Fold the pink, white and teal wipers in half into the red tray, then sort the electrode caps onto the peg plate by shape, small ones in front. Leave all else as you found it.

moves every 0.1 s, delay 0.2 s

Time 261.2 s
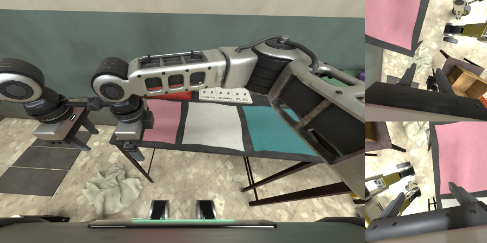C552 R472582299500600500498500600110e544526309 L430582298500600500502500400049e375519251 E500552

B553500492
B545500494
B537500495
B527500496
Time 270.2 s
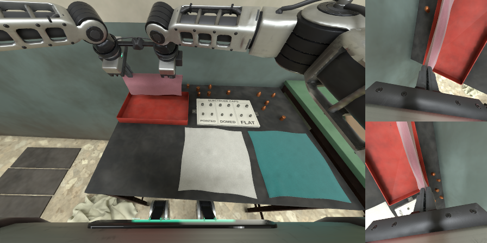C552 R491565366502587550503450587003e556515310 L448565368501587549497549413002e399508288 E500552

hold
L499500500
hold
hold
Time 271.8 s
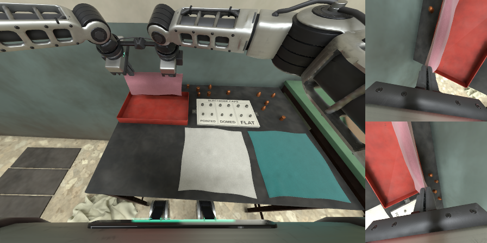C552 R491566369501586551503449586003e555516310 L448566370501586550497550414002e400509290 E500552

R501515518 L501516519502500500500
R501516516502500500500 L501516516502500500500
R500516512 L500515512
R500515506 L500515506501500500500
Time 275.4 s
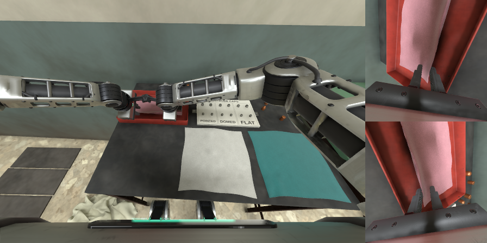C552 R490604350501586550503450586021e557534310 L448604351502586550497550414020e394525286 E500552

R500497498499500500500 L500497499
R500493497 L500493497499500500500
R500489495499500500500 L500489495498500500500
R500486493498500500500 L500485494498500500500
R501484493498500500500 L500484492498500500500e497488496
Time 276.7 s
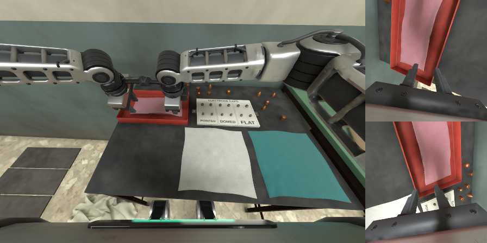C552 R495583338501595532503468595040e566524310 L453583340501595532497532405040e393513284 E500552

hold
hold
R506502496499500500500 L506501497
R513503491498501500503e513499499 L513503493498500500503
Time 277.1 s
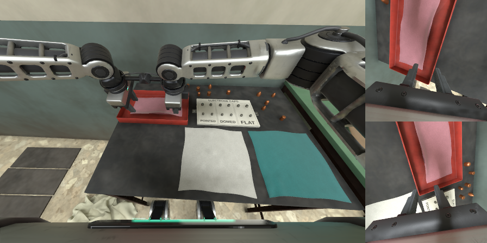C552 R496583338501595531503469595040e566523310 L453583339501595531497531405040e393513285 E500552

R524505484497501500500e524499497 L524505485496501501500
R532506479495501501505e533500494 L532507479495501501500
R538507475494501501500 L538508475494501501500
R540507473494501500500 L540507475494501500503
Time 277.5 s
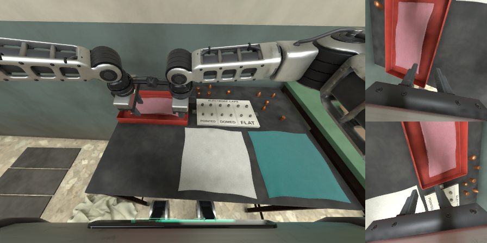C552 R505585332501596527504473596045e576523309 L462585334501596526496526404043e399513290 E500552

R540508472493501500500 L540507474494501500500e532500521
R540508472493501500504 L540508474494501500500e534500520
R541508473494501500500 L540508474494501500500e536503519
R541508473494501500500 L541508474494501500504e535504517
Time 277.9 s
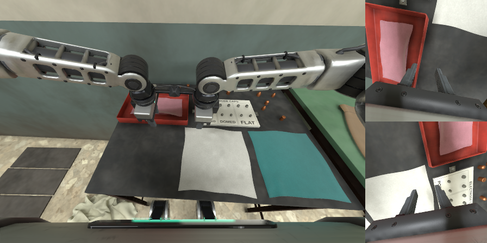C552 R524588319501599517506483598049e593525302 L482588322501599517494517402046e412513299 E500552

R540509473493501500500 L540508474494501500500
R538510472493501500500 L539509474493501500500
R534512473494501500500 L535512475494501500500
R531515474495500500503 L530515474495500500500
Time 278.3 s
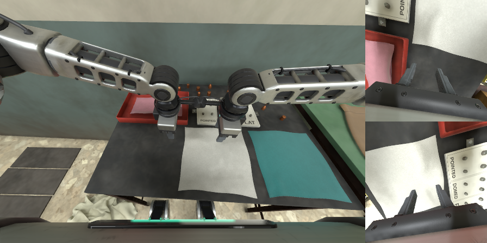C552 R539591309500600509507491599049e609526291 L497591312501600509493509401050e427515306 E500552

R528518475495500500500 L527518475496500500500
R525519476496500500500e519503474 L525519476496500500500
R519519481497500500500 L519519482497500500500
R511518488498500500500 L512518488498500500500
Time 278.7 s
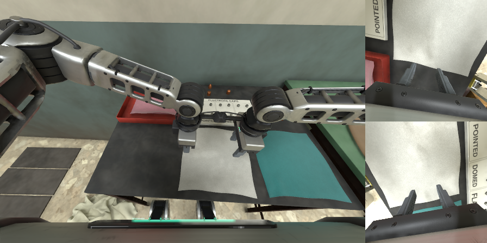C552 R551599299500600502507498600052e619529279 L509598302500600502493502400050e440521309 E500552

R505517495 L505517494
R502515499 L501514498
R500510500 L500510500
R500506500 L500507501
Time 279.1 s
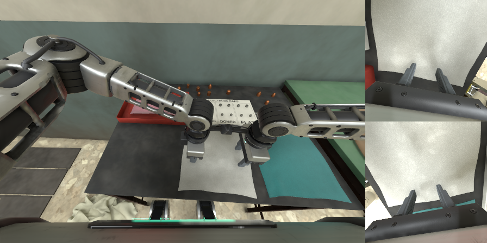C552 R555606295500600500507500600052e621531276 L512606298500600500493500400050e445527309 E500552

R500504501 L500504501
R500503500 L500502500
L500501500
R500501500500500500497
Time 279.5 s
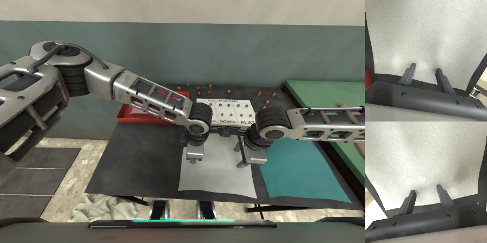C552 R555608296500600500507500600052e621532276 L512608299500600500493500400050e445528309 E500552

R500501500500500500496
hold
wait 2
R500501501500500500493 L500501500500500500490
L500501500500500500490
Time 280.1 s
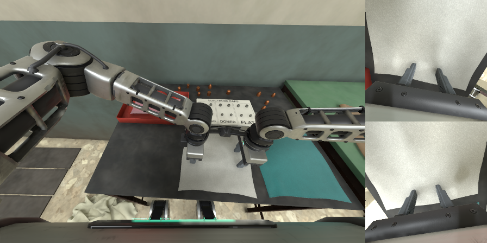C552 R555608295500600500507500600049e621532276 L512608299500600500493500400050e445528309 E500552

hold
L500501500500500500503
R500501501500500500492 L500501500500500500494
hold
R500501500
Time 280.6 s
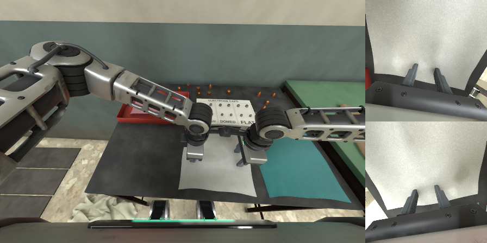C552 R555608296500600500507500600035e621532277 L512608299500600500493500400041e445528309 E500552

hold
R500501500500500500493 L500501500500500500492
hold
hold
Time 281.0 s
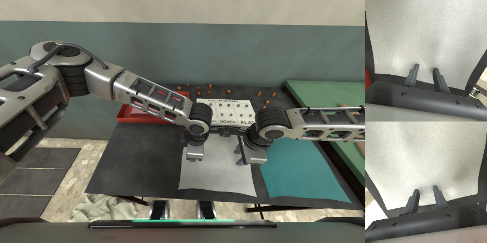C552 R554608295500600500507500600028e621532276 L512608299500600500493500400028e445528309 E500552

hold
R500501500500500500492 L500501500500500500492
hold
hold
hold
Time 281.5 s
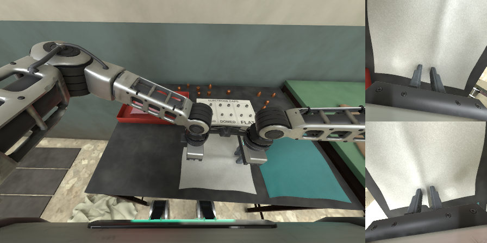C552 R554608295500600500507500600021e621532276 L512608299500600500493500400021e445528309 E500552

R500501500500500500492 L500501501500500500493
hold
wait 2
R500501501500500500494 L500501500500500500493
L500501500500500500493
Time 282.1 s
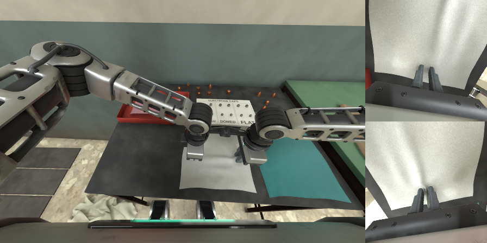C552 R554608295500600500507500600014e621532276 L512608299500600500492500400014e445528309 E500552

R501501500500500500503 L500501500500500500504
hold
R500501500500500500495 L500501500500500500495
hold
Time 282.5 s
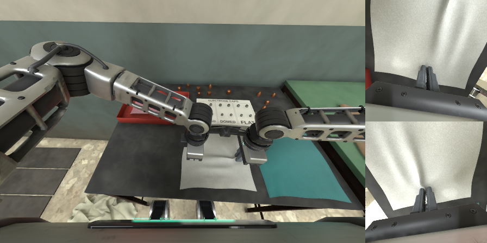C552 R554608295500600500507500600008e621532276 L512608299500600500493500400007e445528309 E500552

hold
hold
hold
hold
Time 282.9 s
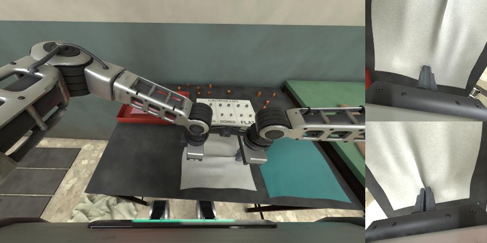C552 R554608295500600500507500600003e621532276 L512608299500600500492500400000e445528309 E500552

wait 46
L500497500
L500493500500500500540
L501493500500500500540
L501496500500500500538
L501501500
L500504500e502499500
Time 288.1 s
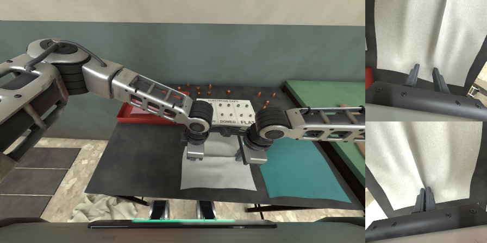C552 R554608295500600500507500600003e621532276 L512605298500600500492500400053e445527309 E500552

L500505500
L500505500
L500505500
L500503500
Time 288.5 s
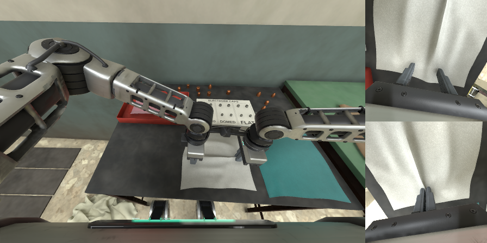C552 R554608295500600500507500600003e621532276 L513607299500600500493500400056e446527309 E500552

hold
hold
L500501500500500500492
hold
hold
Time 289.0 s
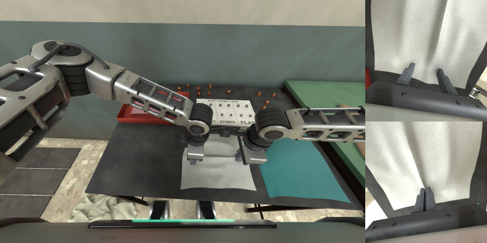C552 R554608295500600500507500600003e621532276 L513608298500600500493500400054e446528309 E500552

hold
L500501500500500500496
hold
hold
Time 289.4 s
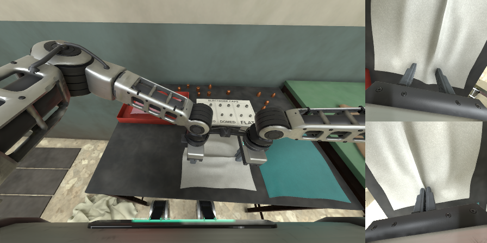C552 R554608295500600500507500600003e621532276 L513608298500600500493500400045e446528309 E500552

hold
L500501501500500500493
hold
hold
hold
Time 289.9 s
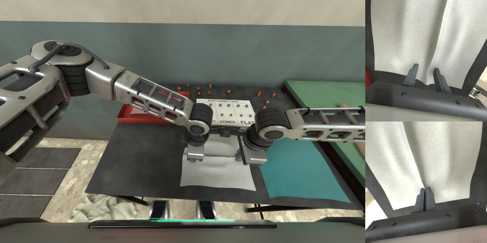C552 R554608295500600500507500600003e621532276 L513608298500600500492500400039e446528309 E500552

L500501500500500500496
hold
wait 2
L500501500500500500494
hold
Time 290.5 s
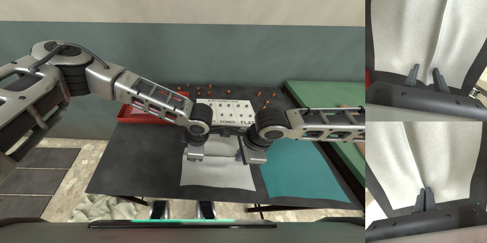C552 R554608295500600500507500600003e621532276 L513608298500600500492500400035e446528309 E500552

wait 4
L500501500500500500493
hold
hold
hold
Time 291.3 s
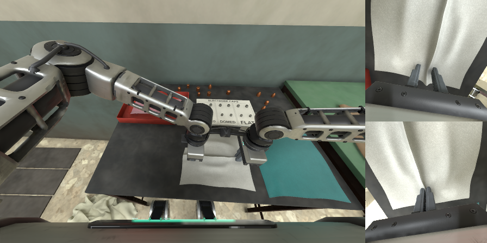C552 R554608295500600500507500600003e621532276 L513608298500600500492500400023e446528309 E500552

L500501500500500500494
hold
hold
hold
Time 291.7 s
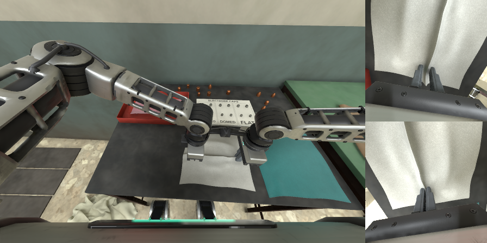C552 R554608295500600500507500600003e621532276 L513608298500600500492500400018e446528309 E500552

L500501500500500500493
hold
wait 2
L500501500500500500496
hold
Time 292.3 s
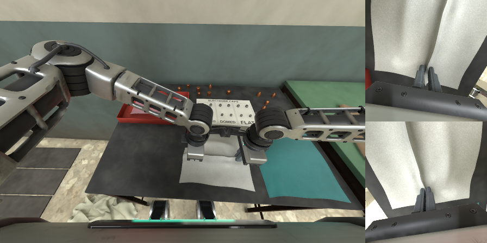C552 R554608295500600500507500600003e621532276 L513608298500600500493500400011e446528309 E500552

L500501500500500500503
hold
L500501500500500500495
hold
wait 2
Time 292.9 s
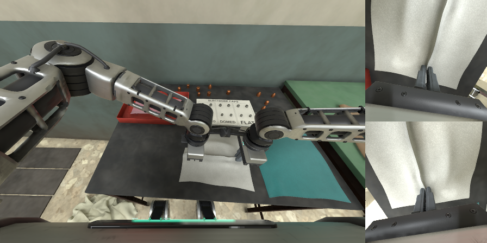C552 R554608295500600500507500600003e621532276 L513608298500600500493500400002e446528309 E500552

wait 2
L500499500
L500498501500500500528
L500498502
L500498503500500500540
L500498507500500500516
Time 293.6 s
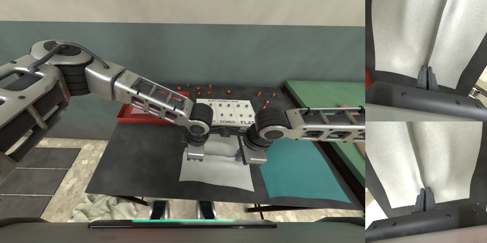C552 R554608295500600500507500600003e621532276 L513607299500600500493500400017e446527309 E500552

L501498510
L501501508
L500504503
L500505500
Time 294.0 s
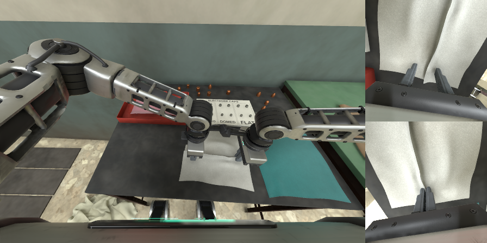C552 R554608295500600500507500600003e621532276 L513607302500600500493500400046e445527309 E500552

L500504500
L500503500
hold
hold
L500503499500500500493
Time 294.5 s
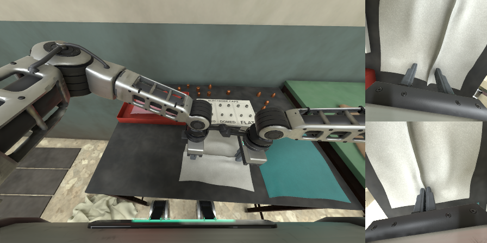C552 R554608296500600500507500600003e621532276 L513608302500600500493500400045e445528309 E500552

L500503498500500500490
L500503497
L500503498500500500491
L500503497
L500503497500500500496
